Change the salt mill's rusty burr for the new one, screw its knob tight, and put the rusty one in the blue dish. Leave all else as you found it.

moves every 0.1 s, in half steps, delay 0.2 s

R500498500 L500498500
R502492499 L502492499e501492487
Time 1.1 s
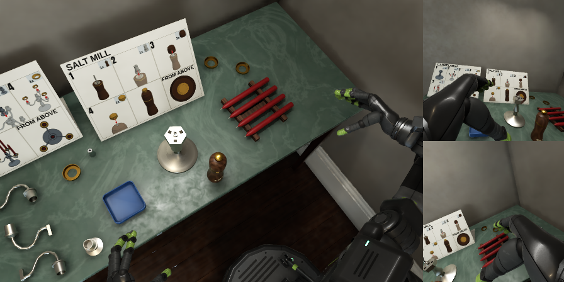C566 R594682354416553512508491599096t515488623i521606624m504606625r487607622l472604602e682718341 L473686263535555576567542439096t515512623i521394624m504394625r487393622l472396602e474747193

R502478496e502484499 L502478496e505474466
R505460494501500502500e502466496 L502460493501500502500e512452452
R505444494e507450492 L504444495e513434451
R502438496e513436488 L505438496e511426454
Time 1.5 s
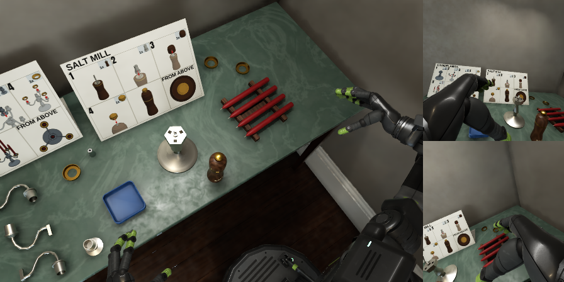C566 R594681354416553511508491599096t515488623i521606624m504606625r487607622l472604602e682717340 L474685263535555576567542439096t515512623i521394624m504394625r487393622l472396602e475745190

R500442500e513436488 L502442499e510430463
R498452501e510446490 L498452501e513442471
R498454501e508450491 L497454502e513444473
R497454502e508448491 L497454502e511442474
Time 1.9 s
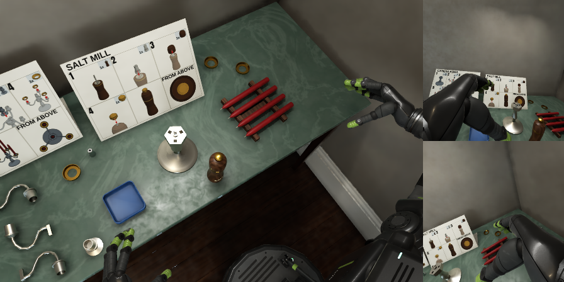C566 R595668353415552512508491599096t515488623i521606624m504606625r487607622l472604602e684705338 L474672262534555576567543439096t515512623i521394624m504394625r487393622l472396602e477731181

R498456501e508450491 L498458501e511444474
R497462502e505456494 L497462502e512448476
R497472502e498472497 L497474502499500498500e515456474
R495488504499500498500e496488501 L497488502e512472476
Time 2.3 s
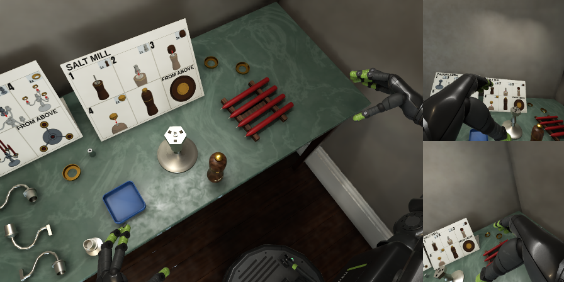C566 R595659354416552512508491599096t515488623i521606624m504606625r487607622l472604602e686695336 L474664263534555576567543439096t515512623i521394624m504394625r487393622l472396602e479720176

hold
hold
L498496501
hold
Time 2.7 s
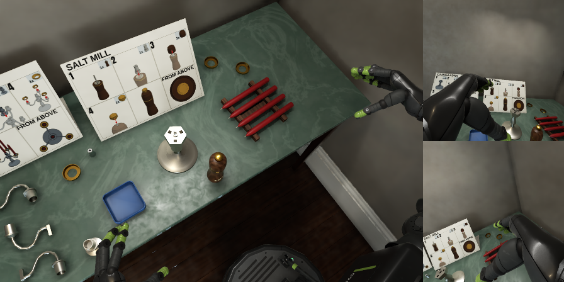C566 R594657354416553511508491599096t515488623i521606624m504606625r487607622l472604602e686691336 L474662263535555576567542439096t515512623i521394624m504394625r487393622l472396602e481714172

hold
B503503497
B510511488
B521522474
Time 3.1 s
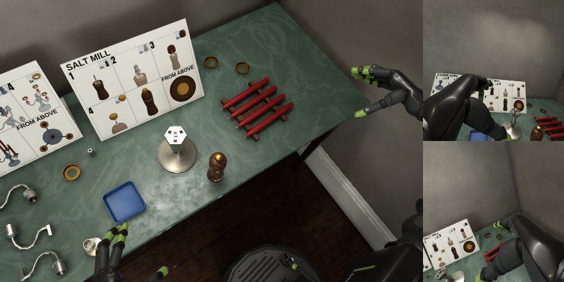C566 R594657354416553512508491599096t515488623i521606624m504606625r487607622l472604602e686691336 L474661263535555576567542439096t515512623i521394624m504394625r487393622l472396602e481714172

B532532462
B540538455
B543540452
B541539453
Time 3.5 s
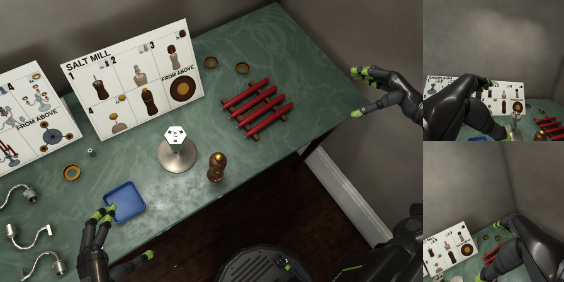C566 R591657354417553518516491598096t515488623i521606624m504606625r487607622l472604602e682690330 L463661273540555573562543434096t515512623i521394624m504394625r487393622l472396602e466714180

B535534459
B525525470
B514513484
hold
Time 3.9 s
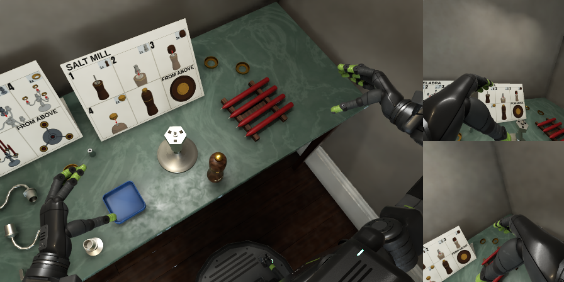C566 R583657357420553529528491596096t515488623i521606624m504606625r487607622l472604602e671691321 L446662292550555567553542426096t515512623i521394624m504394625r487393622l472396602e438713199

hold
hold
hold
hold
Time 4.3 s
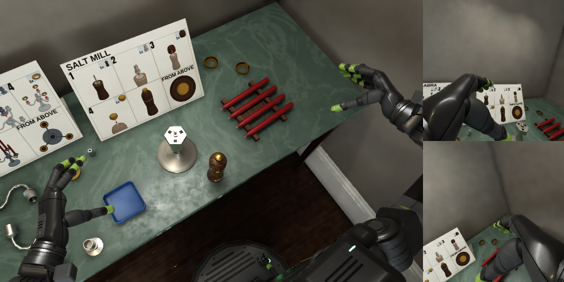C566 R584657357420552530530491595096t515488623i521606624m504606625r487607622l472604602e668692319 L447661294550555566551543426096t515512623i521394624m504394625r487393622l472396602e432713204

hold
hold
hold
hold
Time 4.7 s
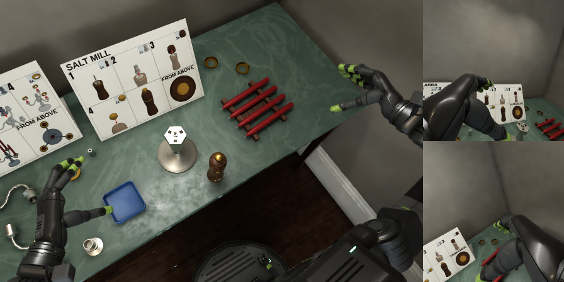C566 R583657357421553530530491595096t515488623i521606624m504606625r487607622l472604602e669691319 L445661294551555567552542426096t515512623i521394624m504394625r487393622l472396602e433713204

hold
Li501500500r500511501l500502501
Li502500500m501500500r500542494l502524507
Lm502500500r502564467l506554496
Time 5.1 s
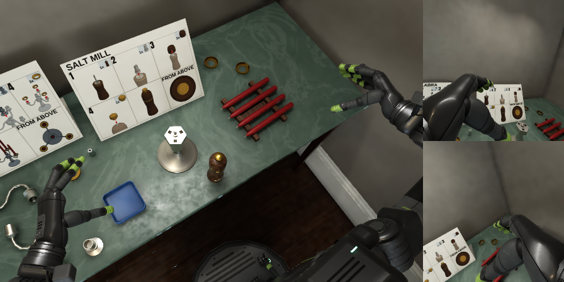C566 R583657357420553530530491595096t515488623i521606624m504606625r487607622l472604602e669691319 L446661294551555567552542426096t515512623i521394624m504394625r487393622l472396602e433713204

Li502500500r503552448l507562468
Lr502525456l504538454
Ll502512462
Lr500500495l500500484
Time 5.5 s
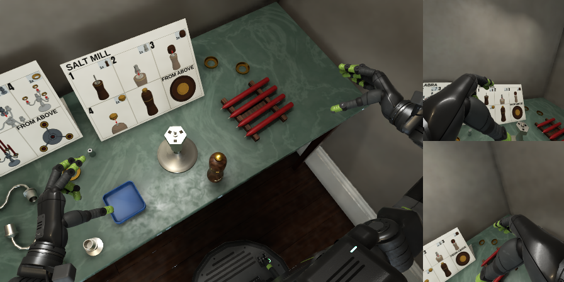C566 R583657357420553530530491595096t515488623i521606624m504606625r487607622l472604602e669691319 L446661294551555567552542426096t515512623i523395624m506394625r490460581l478459587e433713204

Lr500499495l501500495
hold
Ri501500500r500489501l500498501
Ri502500500m501500500r500458494l502476507 Ll500500499
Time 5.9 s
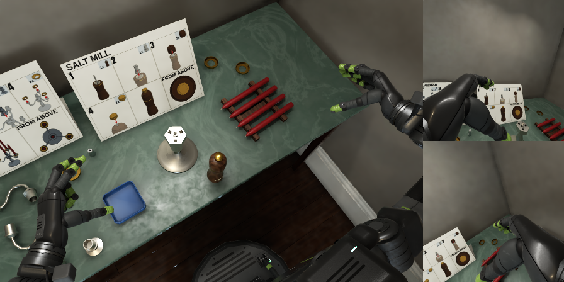C566 R583657357420553530530491595096t515488623i521606624m504606625r487607622l472604602e669691319 L446661294551555567552542426096t515512623i524395624m506394625r490461569l479462561e433713204

Rm502500500r502436467l506446496
Ri502500500m502500500r503448447l507438468
Rr502476456l504462454
Rl502488462
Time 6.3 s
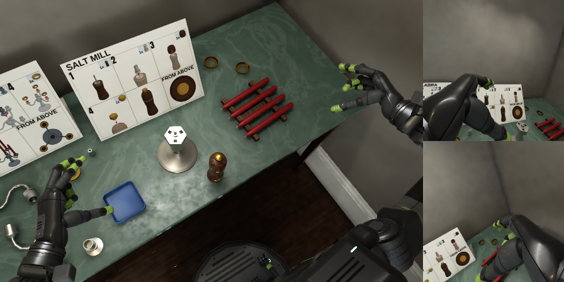C566 R583657357420553530530491595096t515488623i523605624m505606625r488564614l474578609e669691319 L446661294551555567552542426096t515512623i524395624m506394625r490460566l479461560e433713204

Rl500500484
Ri500498501r500501495l501500494 Li500502501
R497504502500498500500t500506501i500491501m500494500 L506502505500502503500t500494501i500509501m500506500
R492512506497496500500t500511501i500486501m500488500 L516508511498504507500t500489501i500514501m500512500
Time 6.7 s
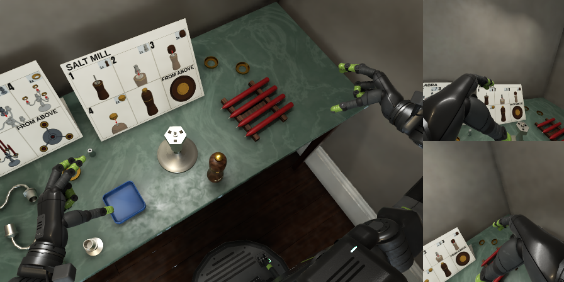C566 R583657357420553530530491595096t515488623i524605624m506606625r490540570l478538561e669691319 L446661294551555567552542426096t515512623i524395624m506394625r490460566l479461560e433713204

R485524513497492500500t500511501i500488500m500488500 L535512524496506515500t500489501i500512500m500512500
R480536520496488501500t500506500i500497499m500490500 L555512537494510522500t500487500i500510499m500512500
R470554527496482501500t500506500i500498500 L574512550493514528500t500487500i500511500m500512500
R462574533493478500500t500507501i500497500 L586512556491518532500t500487500i500512500m500512500
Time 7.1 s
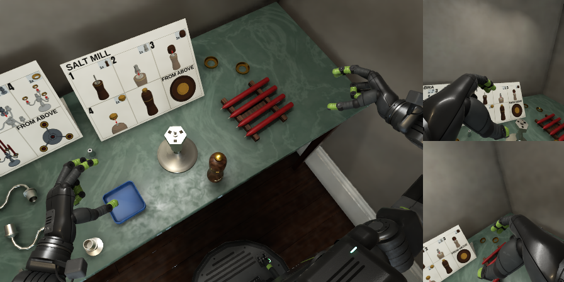C566 R582659357420553527527492596081t515498624i524592626m506596625r490540566l479539559e668693320 L449663296550558565548544424081t515502624i524408626m506404625r490460566l479461560e432713205

R455592533492474503500t500519500i499490500m500492499r500500497l500501498 L591512560491520534500t500488500i500506500m500512500
R453600527492474506500t500501500i499500500m500499500r500499500l500500501 L592512561491520534500t500496500i500505500m500505500
R451604518492474506500i500503500l500500501 L593514558489522533500t500497500i500503500m500505500
R451604511495476506500r500500501 L593518558488524531500t500502500i500501500m501500500
